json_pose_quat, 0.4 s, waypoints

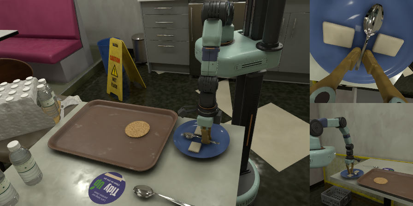R 235 264 20, 0 0 -100, -62 -78 0, 5. Camera 510 824 602, -15 -82 -56, -96 25 -10
{"arm": {"position": [0.235, 0.264, 0.020], "rotation": [0.001, 0.944, -0.329, 0.000], "gripper": 0.005}}

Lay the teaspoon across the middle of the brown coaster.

{"arm": {"position": [0.249, 0.254, 0.054], "gripper": 0.000}}
